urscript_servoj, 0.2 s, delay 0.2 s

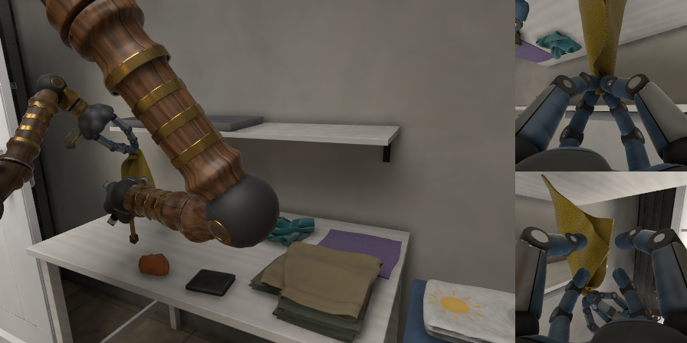R joints 74 39 -143 118 -32 -28 15, 476 110 198, 61 72 -34, -39 64 66, 61, tips 0 -40 179, 40 0 179, 0 40 179, -40 0 179. L joints 81 -9 -67 138 24 -101 -81, 586 196 347, 61 -37 -71, -6 86 -50, 5, tips 0 11 179, 12 -2 180, 1 -14 180, -16 0 178. Torso joints 545. Base. Camera -229 -728 545, 85 46 -25, 47 -88 -3
servoj([1.2906, 0.6831, -2.4963, 2.0658, -0.5620, -0.4932, 0.2551]) # right
rq_move(176) # right
set_thumb([0.000, -0.040, 0.179]) # right
set_index([0.040, 0.000, 0.179]) # right
set_middle([0.000, 0.040, 0.179]) # right
set_ring([-0.040, 0.000, 0.179]) # right
servoj([1.4212, -0.1568, -1.1692, 2.4149, 0.4231, -1.7643, -1.4204]) # left
rq_move(249) # left
set_thumb([0.000, 0.011, 0.179]) # left
set_index([0.012, -0.002, 0.180]) # left
set_middle([0.001, -0.014, 0.180]) # left
set_ring([-0.016, 0.000, 0.178]) # left
set_torso([0.545])
set_base([0.000, 0.000, 0.0000])

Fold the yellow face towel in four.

servoj([1.3022, 0.6926, -2.4909, 2.0730, -0.5577, -0.4980, 0.2605]) # right
servoj([1.4164, -0.1811, -1.2712, 2.4618, 0.2264, -1.7199, -1.2489]) # left
rq_move(255) # left
set_thumb([0.000, -0.005, 0.169]) # left
set_index([-0.013, 0.000, 0.163]) # left
set_middle([0.000, 0.013, 0.163]) # left
set_ring([0.005, 0.000, 0.165]) # left
set_base([0.000, 0.000, 0.0001])
